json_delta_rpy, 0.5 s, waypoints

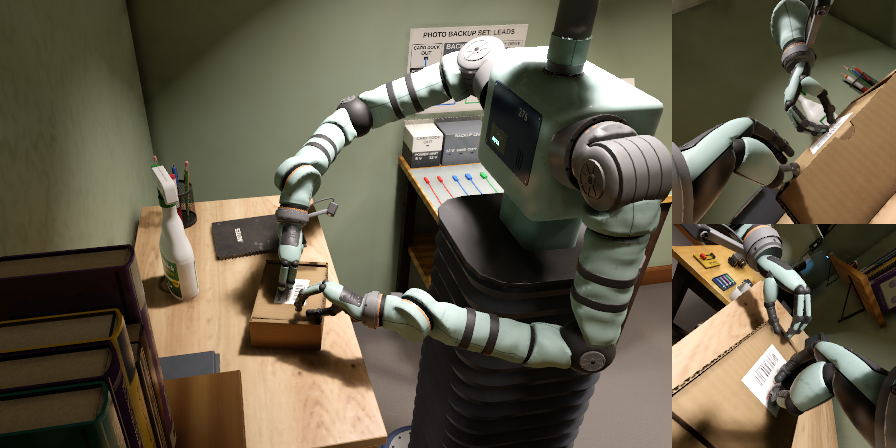R 484 11 75, 14 -2 -99, 23 97 1, 6, tips 12 32 101, 17 49 103, 4 53 103. L 459 99 79, 71 -30 -64, -59 26 -77, 10, tips 14 -30 103, 18 -52 106, 3 -52 105. Base. Camera 549 881 773, -15 -83 -54, -98 17 1

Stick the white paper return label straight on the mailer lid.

{"right": {"position": {"x": -15.8, "y": 7.0, "z": -2.5}, "rotation": {"roll": 0.0, "pitch": 0.3, "yaw": 0.0}, "grip": 0.34, "thumb": {"thumb_x": 0.8, "thumb_y": -13.3, "thumb_z": 3.7}, "index": {"index_x": 1.2, "index_y": 12.5, "index_z": 3.8}, "middle": {"middle_x": 0.0, "middle_y": 6.0, "middle_z": 2.0}}, "left": {"position": {"x": 0.3, "y": -1.6, "z": -0.9}, "rotation": {"roll": 0.1, "pitch": 0.0, "yaw": 0.0}, "grip": 0.24, "thumb": {"thumb_x": -2.7, "thumb_y": 9.9, "thumb_z": 2.4}, "index": {"index_x": 0.0, "index_y": 0.1, "index_z": 0.0}, "middle": {"middle_x": 0.0, "middle_y": -0.1, "middle_z": 0.0}}, "base": {"forward": -0.1, "left": 0.0, "turn_left": 0.0}}
